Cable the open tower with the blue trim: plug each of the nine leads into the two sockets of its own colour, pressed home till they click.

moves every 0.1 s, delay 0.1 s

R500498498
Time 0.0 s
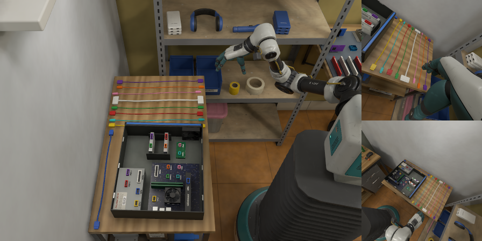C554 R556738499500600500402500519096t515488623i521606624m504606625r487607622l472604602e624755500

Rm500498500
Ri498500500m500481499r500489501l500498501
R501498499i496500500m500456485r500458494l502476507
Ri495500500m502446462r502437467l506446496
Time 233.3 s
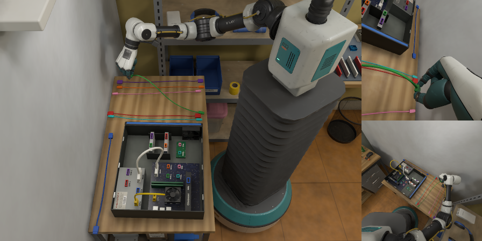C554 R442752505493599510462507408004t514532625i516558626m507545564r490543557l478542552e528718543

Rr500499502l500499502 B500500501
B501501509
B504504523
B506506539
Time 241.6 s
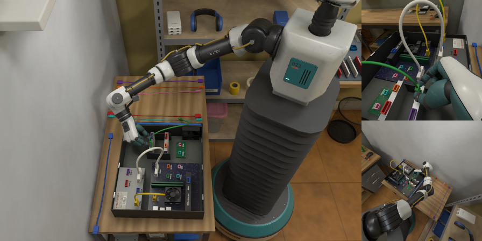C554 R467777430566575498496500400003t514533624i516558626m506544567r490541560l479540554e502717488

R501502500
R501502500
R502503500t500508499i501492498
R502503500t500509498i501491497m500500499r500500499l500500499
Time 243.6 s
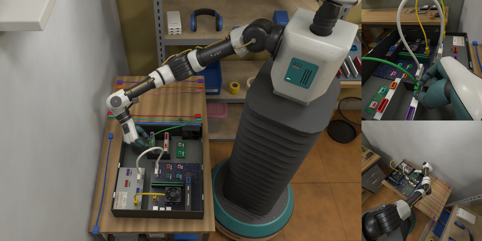C554 R466780430565576497496499400001t517535624i517557626m506545563r490543556l478542551e502718483

hold
R504505500
R504501500
R504498500
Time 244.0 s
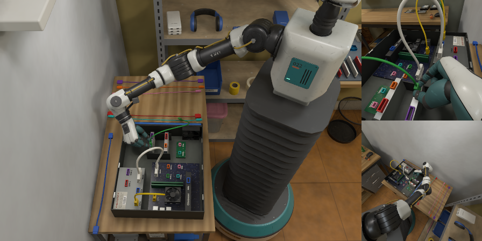C554 R466780430565576497496500400002t517534624i516557626m506545563r490543556l478542551e502718484

R503497500t502529487i505470485
R503497500t501510497i502489496
R503497500t501499500i500501500
Rt501497500i499503500
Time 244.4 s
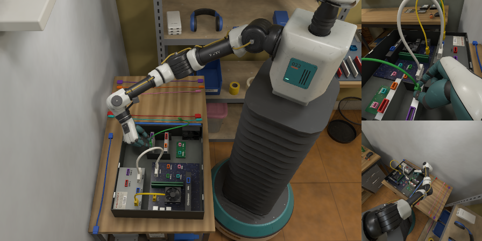C554 R466779430565576498496500400003t516534624i516558626m506545563r490543556l478542551e503718486

Rt501495500i499504500
Rt500494500i499507499m500498503r500499502l500499501
Rt499496500i499505499m500497505r500498506l501498505
Rt499499500m500500506r500498506l500499504
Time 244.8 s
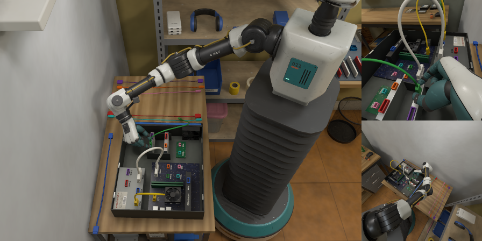C554 R467779430565576498496500400011t516528624i515564626m506544565r490542557l478541552e503718486

Rt499501500m500500504r500500502l500499503
R502495500i500499500r500500502l500500502
R502491500m500500502r500500502
R502485500m500500502l501500502
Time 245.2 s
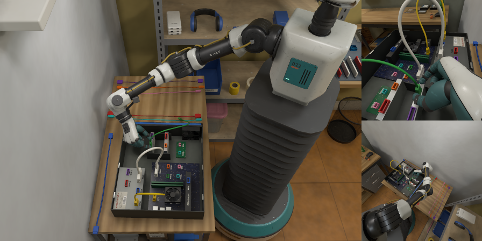C554 R467779430566576498496500400011t515528624i515566625m506543569r490541562l478540556e503718487

R501481498m500500502r500500502
R497475493m500500502r500500502l500500502
R493471486m500500502r500500502l500500502
R490468482m500500502
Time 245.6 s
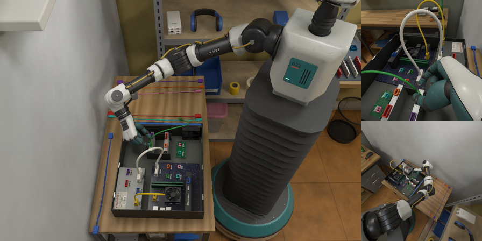C554 R466771428565576498496500400011t515528624i515566625m507543572r490541565l478539559e502715490

R491471482m500501502
R495481488
R499492496
hold
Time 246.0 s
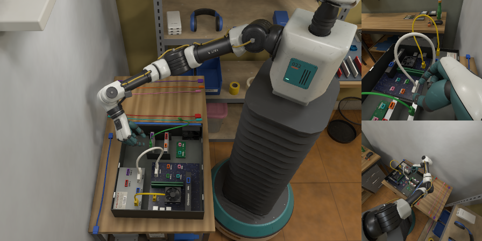C554 R462762422565576498496500400011t515528624i515565625m507543574r490541566l478539560e499713485

R502498501
R502499501501501500500
R502502505505501501500
R501507511510501502500
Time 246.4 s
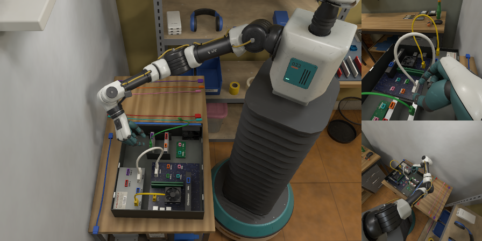C554 R462762423566575498495502400011t515528624i515565625m507543574r490541566l478539560e499713485

R499512518517503503500
R498515524522505504500
R496516528526506507500
R494515531528507509500
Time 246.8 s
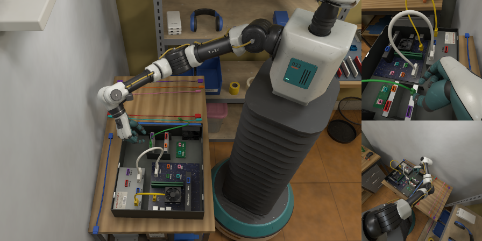C554 R461768431562577514490526404011t515528624i515565625m507543574r490541566l478539560e500714487

R492512532528509510500
R490509532527510512500
R489504530526510514500
R488501528525511515500
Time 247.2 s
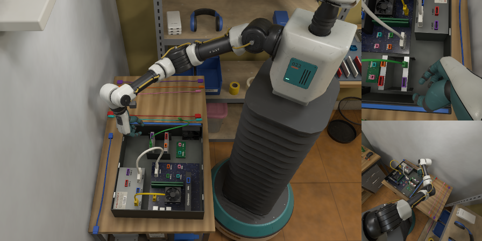C554 R456773445554576537472557423011t515528624i515565625m507543574r490541566l478539560e502715491

R487497527523512517500
R487494525521512519500
R486490523519512521500
R487487521518512522500
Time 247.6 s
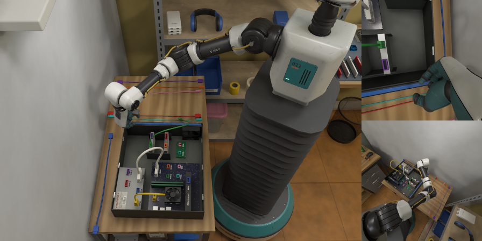C554 R450772457543574552445567451011t515528624i515565625m507543574r490541566l478539560e503716495

R487483518516512523500
R487481516514511525500
R488478513512511526500
R489475511510510527500
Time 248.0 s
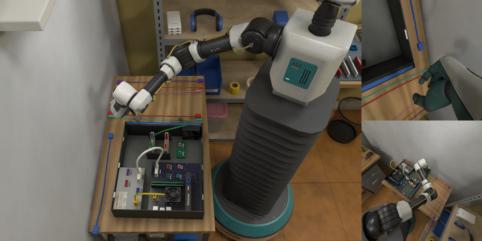C554 R443766464527574562418551475011t515528624i515565625m507543574r490541566l478539560e505717498

R491472507508509528500
R493470505506508529500
R496468502503507530500
R497466500502506530500
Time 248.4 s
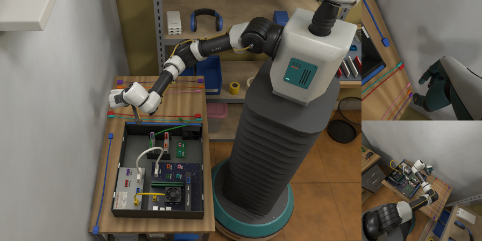C554 R438755467505575566402515491011t515528624i515565625m507543574r490541566l478539560e507717502

R500464498500505530500
R502464496498504530500
R505463494497503531500
R507465493496502529500
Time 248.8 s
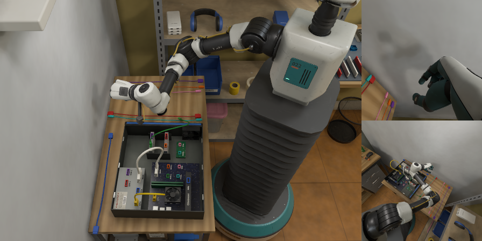C554 R437740466477572565404472498011t515528624i515565625m507543574r490541566l478539560e509717506

R506477495497500518500
R503490498499500507500
hold
hold
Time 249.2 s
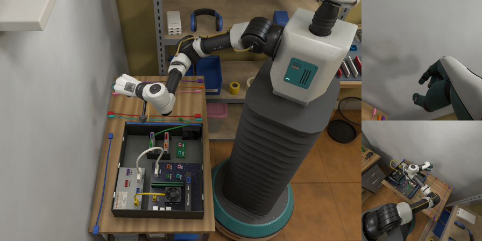C554 R438733465462568563413452500011t515528624i515565625m507543574r490541566l478539560e511717508

hold
hold
R501499498
R500499498
hold
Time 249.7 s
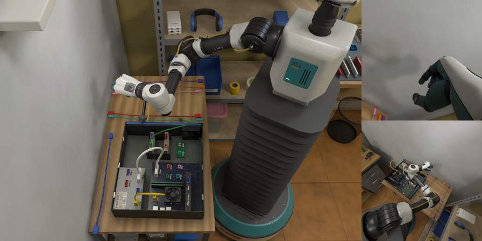C554 R438733465463568563412452500011t515528624i515565625m507543574r490541566l478539560e511718507

hold
hold
R507484495497499512500
R513469491493498524500
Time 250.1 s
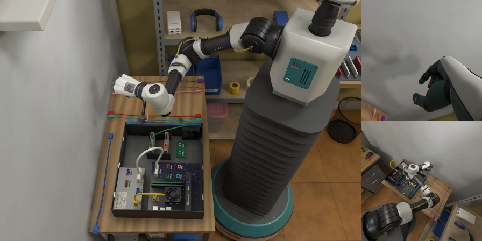C554 R438733465462568563413451500011t515528624i515565625m507543574r490541566l478539560e511718507

R519461489491497529500
R521461490490496529500
R524462490489494528500
R526464489489493528500
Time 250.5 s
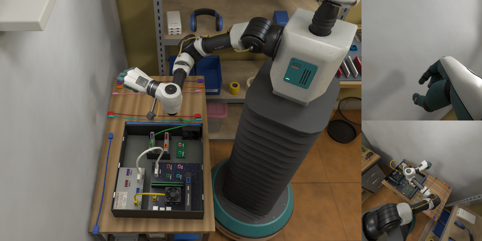C554 R444717460434555551439421505011t515528624i515565625m507543574r490541566l478539560e513718510

R530473490488491526500
R532488492488490522500
R529518496492489512500
R523547501496490501500
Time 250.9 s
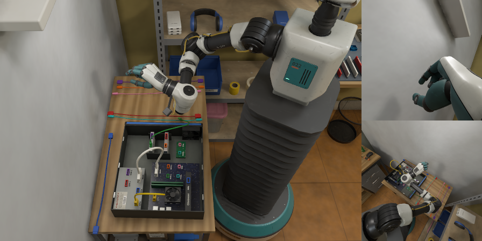C554 R456708457413536533467407514011t515528624i515565625m507543574r490541566l478539560e517719515

R522562505499491494500
R524562507500491491500
R528561510500492490500
R531558511499492490500
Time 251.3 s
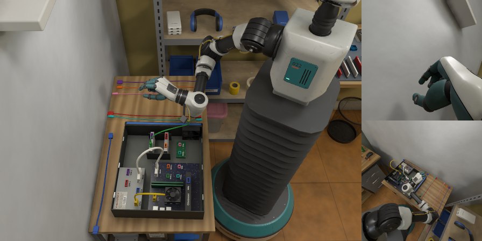C554 R465733459412543521458410511011t515528624i515565625m507543574r490541566l478539560e536728522

R534555512499493489500
R537553513499494489500
R540551515499494488500
R542548515499495488500
